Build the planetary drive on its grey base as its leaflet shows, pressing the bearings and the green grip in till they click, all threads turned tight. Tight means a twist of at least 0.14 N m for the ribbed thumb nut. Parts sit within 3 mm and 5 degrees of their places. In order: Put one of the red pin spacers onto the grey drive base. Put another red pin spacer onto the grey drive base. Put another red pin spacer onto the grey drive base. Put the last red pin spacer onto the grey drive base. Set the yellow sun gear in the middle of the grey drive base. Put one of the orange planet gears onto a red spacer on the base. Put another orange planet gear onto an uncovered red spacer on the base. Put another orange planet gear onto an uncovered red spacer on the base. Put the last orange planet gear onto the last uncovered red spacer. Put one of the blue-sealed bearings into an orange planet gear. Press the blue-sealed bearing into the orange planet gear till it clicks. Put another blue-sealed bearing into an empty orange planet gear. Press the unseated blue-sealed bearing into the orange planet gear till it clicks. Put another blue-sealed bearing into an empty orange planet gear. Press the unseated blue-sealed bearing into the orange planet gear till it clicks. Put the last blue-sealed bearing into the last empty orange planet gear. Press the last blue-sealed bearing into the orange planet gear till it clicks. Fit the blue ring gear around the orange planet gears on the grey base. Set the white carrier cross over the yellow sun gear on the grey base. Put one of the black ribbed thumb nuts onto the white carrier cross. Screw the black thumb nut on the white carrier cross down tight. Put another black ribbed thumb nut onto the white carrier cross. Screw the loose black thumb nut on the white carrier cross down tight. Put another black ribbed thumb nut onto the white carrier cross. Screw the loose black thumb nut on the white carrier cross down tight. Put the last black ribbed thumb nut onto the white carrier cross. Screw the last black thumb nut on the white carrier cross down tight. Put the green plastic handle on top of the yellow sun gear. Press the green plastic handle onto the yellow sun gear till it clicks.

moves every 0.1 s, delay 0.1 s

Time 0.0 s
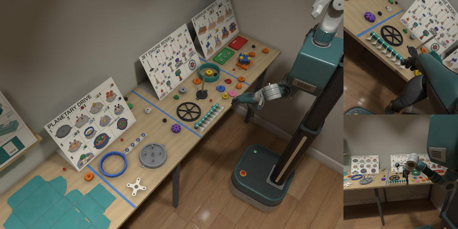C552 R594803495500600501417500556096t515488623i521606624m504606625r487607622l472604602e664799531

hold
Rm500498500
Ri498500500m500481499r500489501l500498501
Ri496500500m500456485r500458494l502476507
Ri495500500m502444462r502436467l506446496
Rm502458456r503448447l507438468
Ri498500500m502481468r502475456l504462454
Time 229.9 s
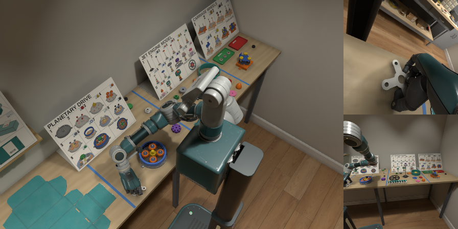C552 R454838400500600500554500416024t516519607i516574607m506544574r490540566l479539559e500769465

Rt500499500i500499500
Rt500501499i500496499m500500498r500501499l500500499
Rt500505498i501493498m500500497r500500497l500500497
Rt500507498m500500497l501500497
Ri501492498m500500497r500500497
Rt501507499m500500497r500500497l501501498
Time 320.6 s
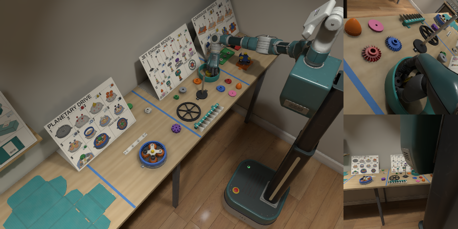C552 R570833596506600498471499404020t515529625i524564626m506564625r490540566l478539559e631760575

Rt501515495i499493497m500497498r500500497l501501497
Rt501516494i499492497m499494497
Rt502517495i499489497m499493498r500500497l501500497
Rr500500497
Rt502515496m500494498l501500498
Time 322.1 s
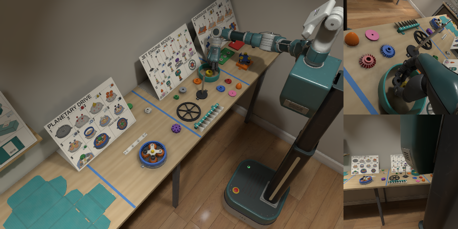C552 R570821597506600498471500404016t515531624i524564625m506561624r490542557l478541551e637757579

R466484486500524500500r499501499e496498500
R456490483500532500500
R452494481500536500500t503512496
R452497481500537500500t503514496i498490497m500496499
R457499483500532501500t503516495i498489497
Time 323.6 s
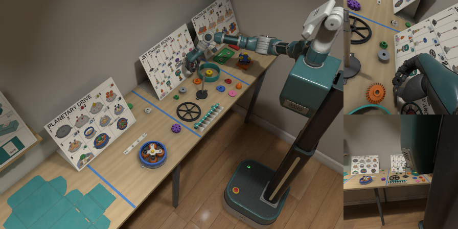C552 R533811584503600494409500459017t515531624i523564626m506561624r489543556l478541551e630760574

B497520500
B496528500
B495535500
B493542500
B492548500
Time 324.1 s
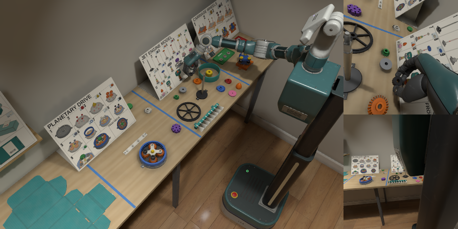C552 R528811574503600494409500459017t515531624i523564626m506561624r489543556l478541551e625760564

B491553500
B491558500
B490562500
B490566500
B489568501
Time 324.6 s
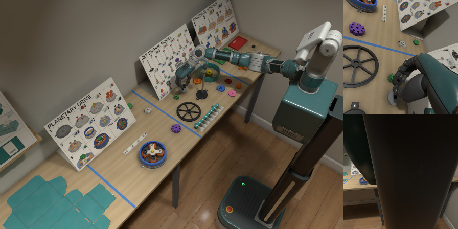C552 R517811550503600494409500459017t515531624i523564626m506561624r489543556l478541551e613760536

B489570501
B489571500
Rt501511497i499490497m500498500 B489571499
B489570500
B489567501
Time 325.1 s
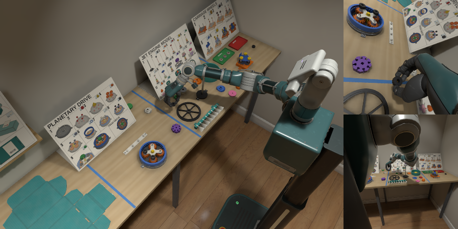C552 R500811512503600494409500459017t515531624i523564626m506561624r489543556l478541551e597760502

B490565500
B490561500
B491557500
B492552500
B493546500
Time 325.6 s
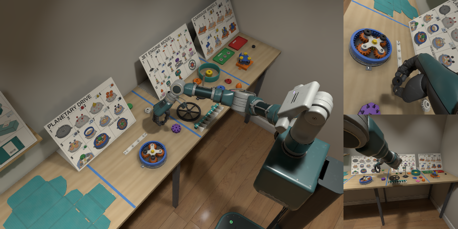C552 R487811483503600494409500459016t515531624i524564626m506561625r489543556l478541551e582760470

B494539500
B495532500
B496525500
B497518500
B498510500
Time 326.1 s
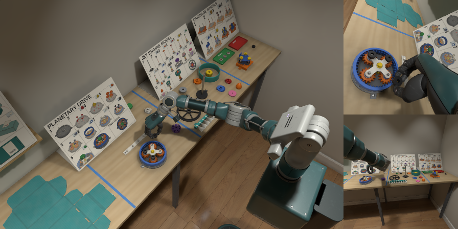C552 R477811462503600494409500459016t515531624i524564626m506561625r489543556l478541551e574760452

hold
hold
hold
hold
hold
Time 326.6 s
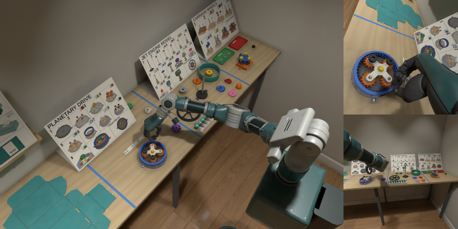C552 R476811460503600494409500459016t515531624i524564626m506561625r489543556l478541551e573760449

R496502491
R493506486
R494513487
R497516492
R499511496
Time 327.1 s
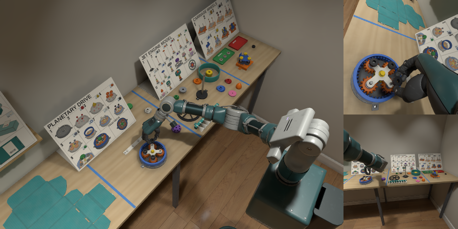C552 R474814455503600494409500459016t515531624i524564626m506561625r489543556l478541551e571761447

hold
hold
R501499498
hold
R501502499
R501504500
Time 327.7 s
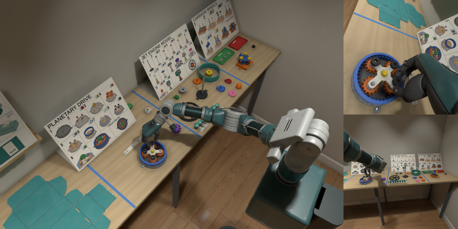C552 R473817455503600494409500459016t515531624i524564626m506561625r489543556l478541551e571762446

R500503500
hold
hold
R501499498
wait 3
R501501498
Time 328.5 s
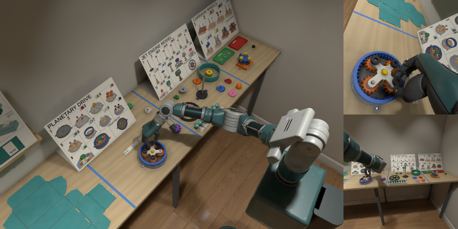C552 R473818455503600494409500459016t515531624i524564626m506561625r489543556l478541551e570763446

R501503498t503510497i498490497m500497498
R501503499
R500503499
hold
Rt501511497m500499500
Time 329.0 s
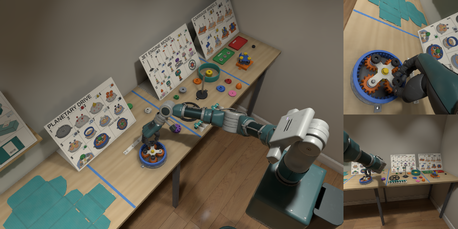C552 R473820455503600494409500459017t516531624i523564625m506560624r489543556l478541551e570763445

hold
hold
R501499498500509500500t502517495i498488496m500496498
R502499497500519500500t503519494i498487496m500495498
R502499497500529500500t504521494i498486496m500494498
R502500498500537500500e520514499
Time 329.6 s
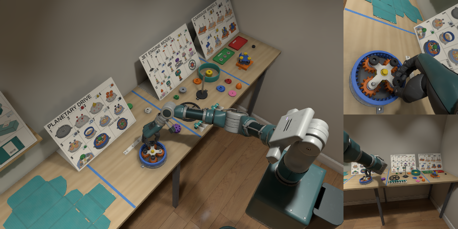C552 R473820455502600494404500471016t514531624i523563625m506560624r489543556l478541551e574765446

R502500497500542500500t505522492i498485494m500492497
R501500496500544500500t505523491i498483493
R501500496500545500500t505520493i498485495m500493497
R501500496500548500500t505519493
R501500495500550500500
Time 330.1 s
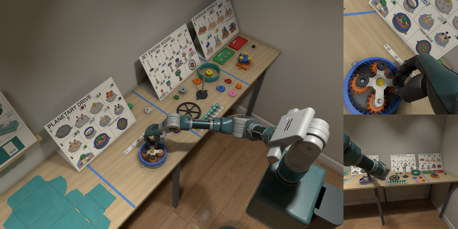C552 R474820455497600493410500544015t513532624i524564625m506561624r489543556l478541551e581773443

R500499495501551499500t505519494
R499499495501551499500m500494497
R499499496501551499500
R499499496500546500500t503511497i499491498m500496499e459491472
R499499496500535500500t501502499i500499500m500499500
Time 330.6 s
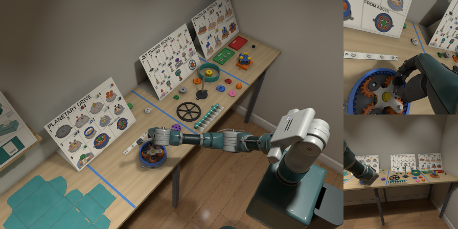C552 R474820455493600499482500598016t514531624i523563626m506560624r489543556l478541551e566778426

R499499496501520499500t500499500i500501500m500501500
R500499497500500499500t501499500i500502500m500501500
R500499498500482500500t501498500i500502500m500501500
R501500500500466500500t501498500i500502500m500501500
R500500500500457500500t500494500i499506499m500507500r500499502l500499502
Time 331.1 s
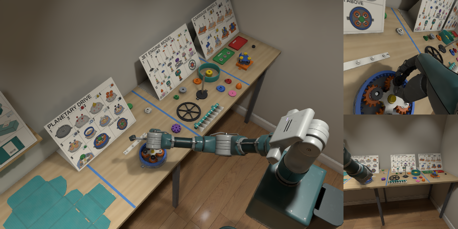C552 R474820454493600500503500600020t514530624i524567626m506563625r489543556l478541551e561777423

R500500500500453500500t501494500i500504499m500508500r500499504l500499503e535500531
R500499500500453500500i500502499r501497505l501497504
R501499501500453500500t501498500m500502500r500499506l501499505
R500499500499457500500i500499500r500500504
R500499501499467501500m500499500r500500504l501500503
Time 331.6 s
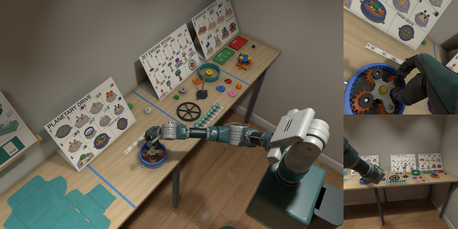C552 R474820454495600496433500575033t515523624i524571625m506571625r490540560l478539555e578776437

R500499500500480501500r500500502l500500502
R501499500500491500500r500500502l500500502
hold
Rr500500501
hold
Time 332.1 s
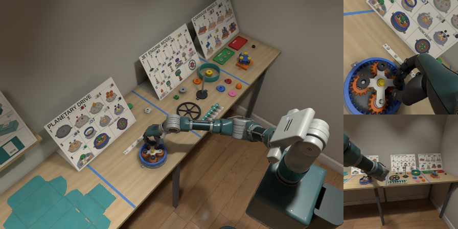C552 R474820455498600494408500540032t515523624i524570625m506571625r490541565l478539559e581773443

hold
hold
hold
R501499499
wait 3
R495499500504500499500
R489498500507500498500
R485498495505500498500
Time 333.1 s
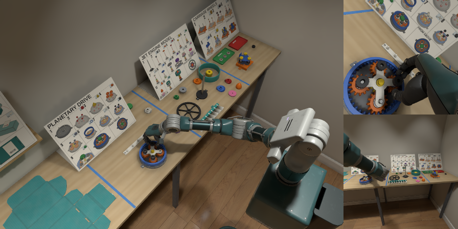C552 R474820456498600496409500540032t515523624i524570625m506571625r490540566l478539560e580773442

R484498493
R481498497t502505500
R478498505t503509499
R481499515t501514499
R490499522t497516498
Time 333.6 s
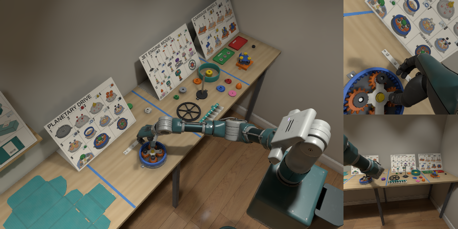C552 R465820455500600499408500540042t519513625i524570625m506571625r490540566l478539560e570770439

R506499519t497507499
R518498511t498499500e516500511
R524499499t499496501
R522499488
R513500481
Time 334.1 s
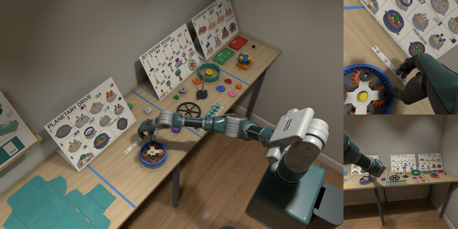C552 R467820463500600500409500540029t515526624i524570625m506571625r490540566l478539560e573769442

R503500480
R493500482t502499500
R486500486t504500500
R480499494t506503499
R477499504t507509499
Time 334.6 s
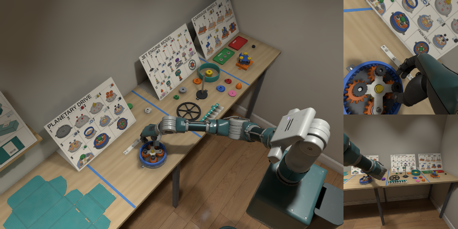C552 R470820455500600500409500540040t510516625i524570625m506571625r490540566l478539560e575772441

R480499514t505515499
R489499522t500516498
R505499520t497508499
R518498511t497500500
R524499499t497497501
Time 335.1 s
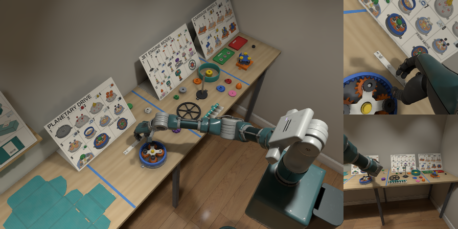C552 R462820461500600500408500540029t518526624i524570625m506571625r490540566l478539560e568768440

R521499488t498496501
R512499482
R503500480
R493500482t502499500
R487500485
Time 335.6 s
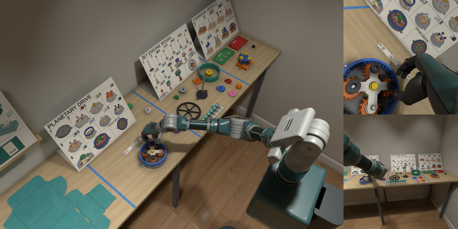C552 R472820458500600500409500541032t511523624i524570625m506571625r490540566l478539560e577772442

R480499494t506503500
R477499504t507508500
R480498514t505514499
R488499522t500517498
R505499521t497511498e502493508
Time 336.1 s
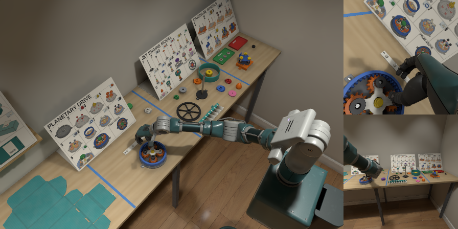C552 R463820456500600500408500540036t520519625i524570625m506571625r490540566l478539560e568770438

R518498511t497501500e515499512
R524499498t497497501
R521499488t498495501
R512500482
R502500480
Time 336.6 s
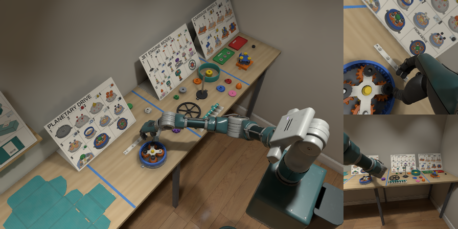C552 R471820461500600500409500540030t515525624i524570625m506571625r490540566l478539560e576770443

R494500482t502498500
R487499486t504500500
R480499494t506503500
R477499504t507508500
R480499515t504514499
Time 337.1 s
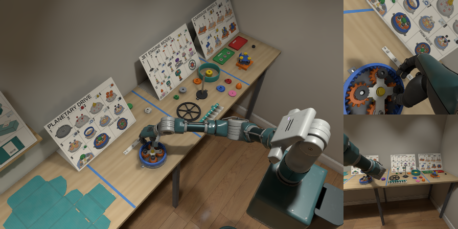C552 R468820454500600500409500540043t514512625i524570625m506571625r490540566l478539560e573771440

R489498522t499516498
R505499520t496509498
R518498511t497500500
R524499499t498497501
R521499488t499496501
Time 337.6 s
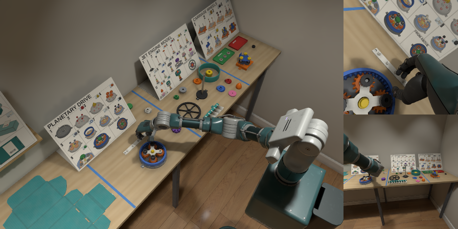C552 R466820463500600500409500540028t516528623i524570625m506571625r490540566l478539560e571769441

R512500482
R502500480t500498500
R493499482
R487499485t504500500
R480499494t506503500
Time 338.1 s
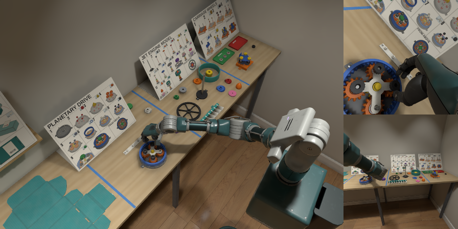C552 R472820457500600500409500541034t511521624i524570625m506571625r490540566l478539560e577772441

R477499504t507508500
R480499515t504514499
R489499522t499516498
R505499520t497510498
R517498511t497500500
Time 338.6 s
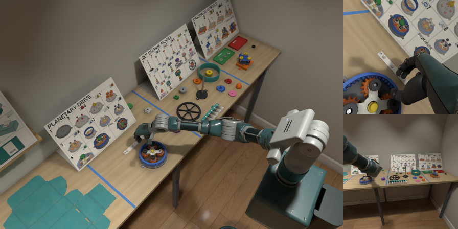C552 R462821459500600500408501540031t518525624i524570625m506571625r490540566l478539560e567768439

R524499499t497496501e522504511
R521499488
R512500482
R502500480
R494499482t502499500
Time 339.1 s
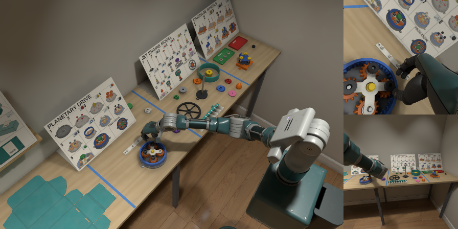C552 R472820459500600500409500540031t513524624i524570625m506571625r490540566l478539560e577771443

R487499486t505500500
R480499494t507503500
R476499504t507508500
R480498515t504514499
R489498522t499515498
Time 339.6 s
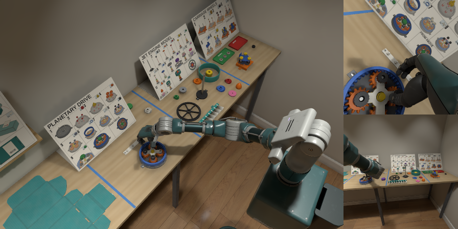C552 R465821455500600500408500540042t519513625i524570625m506571625r490540566l478539560e570770439

R506499520t498508499
R518499511t497500500
R524499499t497497500
R521499488t498496500
R512500482
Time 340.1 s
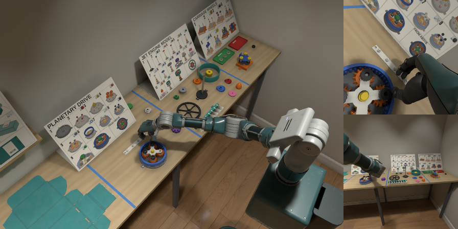C552 R468820462500600500409500540029t516526624i524570625m506571625r490540566l478539560e573770442

R504499480t500498501
R505493483
R508489488t504500501
R507497495
R503509498
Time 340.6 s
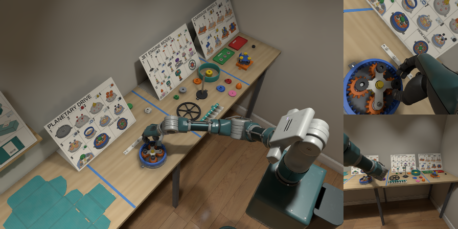C552 R473819455500600500408500540033t514523625i524570625m506571625r490540566l478539560e579772442

R501510499
Rt500500499
hold
hold
R499499498500493500500
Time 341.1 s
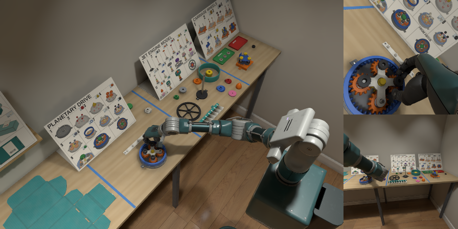C552 R474821455500600500408500540032t516523624i524570625m506571625r490540566l478539560e580773442

R499500498500484500500
R500500499500474500500
R501499500500465500500t499501500i500498500m500498500
R500498501500461500500t499503500i500496500m500495500
R500498500500462501500i500496500
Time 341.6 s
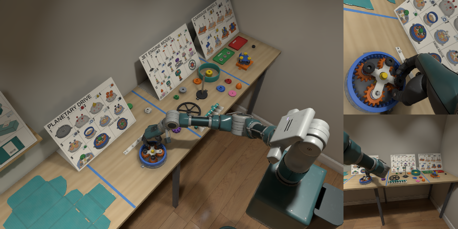C552 R474821455501600500400501498031t515523624i524569625m506570625r490540566l478539560e580769446

R500498499500470501500t500503500i500496500m500495500
R500498498500481501500t500503500i500496500
R501499498500498500500
R501500498500515500500t500503500i500499500m501500500
R502500498500530500500t500501500i500499500m500499500
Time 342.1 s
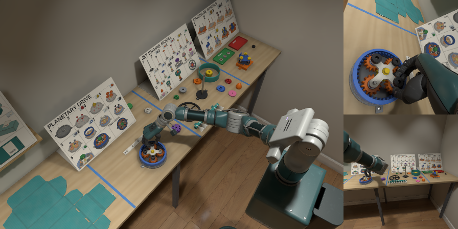C552 R474821455500600500406500467022t515528624i524564625m506564625r490540566l478539560e574765446

R501500498500538500500t501511497i499494498m500494498r500500498l501500498e514513497
R500500498501542499500t502522493i498488496m499488495r500500497l501500497
R500500498500545499500t503525491i498486496m499486494
R500499498500548500500t502522492i498488496r500500497l501500497
R500499498501551500500i498488496r500500497
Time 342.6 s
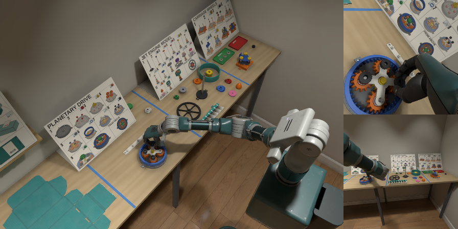C552 R474821454500600499408501539016t515532623i524563625m506563625r490540563l479539557e580772443

R499499498501554500500t502518494i498489497m500489496l501501498
R499499498501555500500t501515495i498491497m500491496r500500497l500500498
R499499498501555499500t501512496i499493498m500492497l500500498
R499499498500555499500t501509497i499494498m500494498r500501497l500500498
R500498498500552499500t501506499i499497499m500496499r500500499e451478470
